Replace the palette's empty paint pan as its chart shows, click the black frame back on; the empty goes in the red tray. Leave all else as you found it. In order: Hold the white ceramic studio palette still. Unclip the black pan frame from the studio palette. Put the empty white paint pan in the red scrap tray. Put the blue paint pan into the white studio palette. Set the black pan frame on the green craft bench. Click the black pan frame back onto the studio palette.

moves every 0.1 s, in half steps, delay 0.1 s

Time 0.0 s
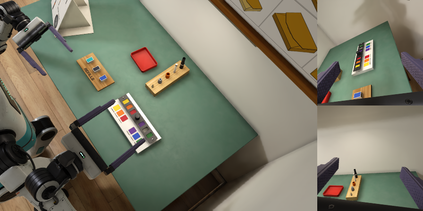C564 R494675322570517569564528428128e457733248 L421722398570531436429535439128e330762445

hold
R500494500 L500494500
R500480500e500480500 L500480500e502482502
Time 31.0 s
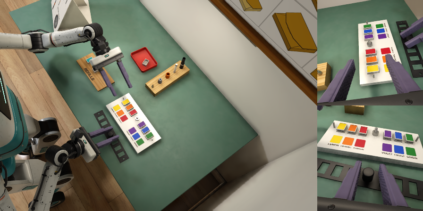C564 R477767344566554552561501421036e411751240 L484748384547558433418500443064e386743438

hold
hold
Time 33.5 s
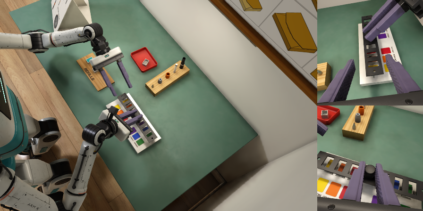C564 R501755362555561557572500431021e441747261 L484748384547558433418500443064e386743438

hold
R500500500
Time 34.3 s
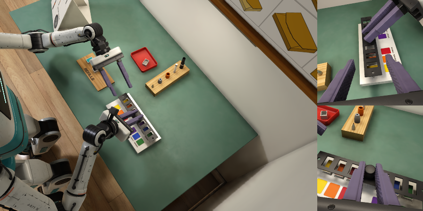C564 R502756362556560557572500431021e440747259 L484748384547558433418500443064e386743438

R500518500e498498490
R500520500
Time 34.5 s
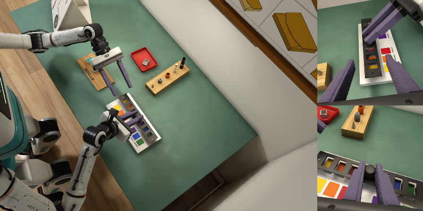C564 R502758362556560558572500431021e440746258 L484748384547558433418500443064e386743438

R500520500
R500524498500500500500
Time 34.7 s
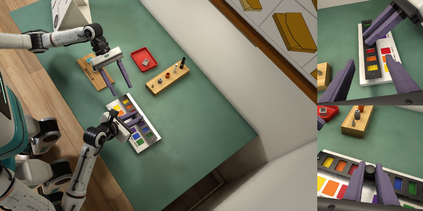C564 R502760362556559558572500431021e440747257 L484748384547558433418500443064e386743438

R500530498
R500536498 L502502501
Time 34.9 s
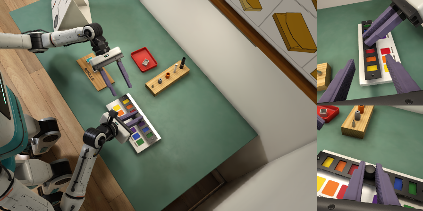C564 R502760362557558559572500431021e439747257 L484748384547558433418500443064e386743438

R500538498
R500534498
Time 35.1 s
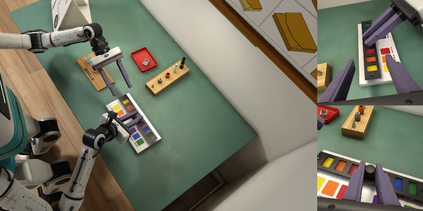C564 R502760362557556559572500431021e438747256 L484748384547558433418500443064e386743438

R500524498
R500512498
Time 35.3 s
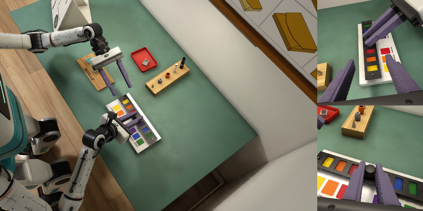C564 R502760362557556560572500431021e438747256 L484748384547558433418500443064e386743438

R500504498
R500496500
